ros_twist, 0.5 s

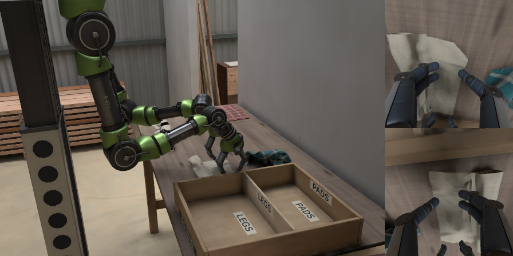R 529 -149 54, -2 0 -100, -100 2 2, 36, tips 0 -27 146, 12 26 147, -12 26 147. L 534 8 53, -2 0 -100, 100 0 -2, 36, tips 0 27 146, 12 -27 147, -12 -26 147. Base. Camera 96 -1283 685, 23 91 -35, 96 -26 -4

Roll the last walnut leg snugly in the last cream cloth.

right_twist: {linear: {x: 0.010, y: -0.001, z: -0.016}, angular: {x: 0.00, y: -0.02, z: 0.01}}
right_gripper: {position: 0.036}
right_thumb: {thumb_x: 0.000, thumb_y: 0.000, thumb_z: 0.000}
right_index: {index_x: 0.000, index_y: 0.000, index_z: 0.000}
right_middle: {middle_x: 0.000, middle_y: 0.000, middle_z: 0.000}
left_twist: {linear: {x: 0.013, y: -0.001, z: -0.016}, angular: {x: 0.01, y: -0.01, z: -0.01}}
left_gripper: {position: 0.036}
left_thumb: {thumb_x: 0.000, thumb_y: 0.000, thumb_z: 0.000}
left_index: {index_x: 0.000, index_y: 0.000, index_z: 0.000}
left_middle: {middle_x: 0.000, middle_y: 0.000, middle_z: 0.000}
cmd_vel: {linear: {x: 0.000, y: 0.000}, angular: {z: 0.000}}
